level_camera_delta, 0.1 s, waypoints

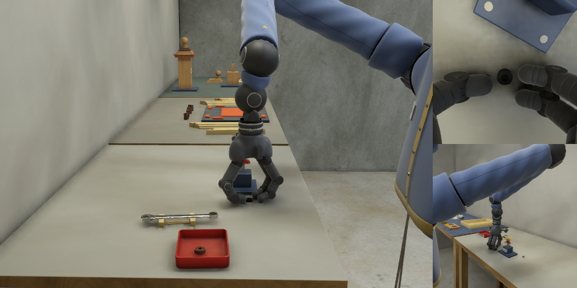R 84 438 1202, 1 100 1, 92 -1 38, 25, tips 0 -25 159, 15 23 160, -15 23 160. Base. Camera 440, 0 23 97, 100 1 0

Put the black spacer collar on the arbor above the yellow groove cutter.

R499501499500500500495t500505500i500496500m500496500 B500500500
